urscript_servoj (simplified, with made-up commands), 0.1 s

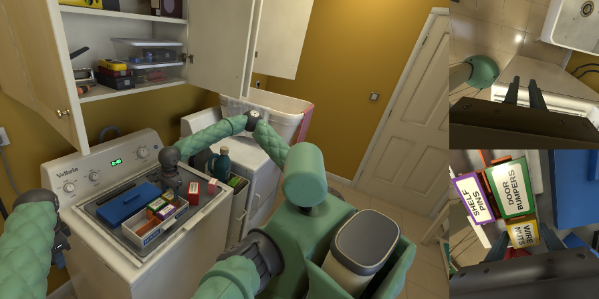R joints 111 8 -96 106 -71 81 -10, 569 225 78, 0 0 -100, 96 28 0, 65. L joints 40 124 -36 123 116 -84 -64, 415 657 148, 0 0 -100, 96 28 0, 20. Torso joints 545. Base. Camera -169 602 785, 64 -60 -48, -64 -76 10
right: servoj([1.9388, 0.1314, -1.6815, 1.8497, -1.2384, 1.4180, -0.1832])
right: rq_move(105)
left: servoj([0.6956, 2.1616, -0.6276, 2.1417, 2.0192, -1.4592, -1.1105])
left: rq_move(208)
set_torso([0.545])
set_base([0.000, 0.000, 0.0000])

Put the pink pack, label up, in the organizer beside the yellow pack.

right: servoj([1.9455, 0.1344, -1.6730, 1.8476, -1.2298, 1.4266, -0.1864])
left: servoj([0.6963, 2.1623, -0.6279, 2.1425, 2.0193, -1.4590, -1.1104])
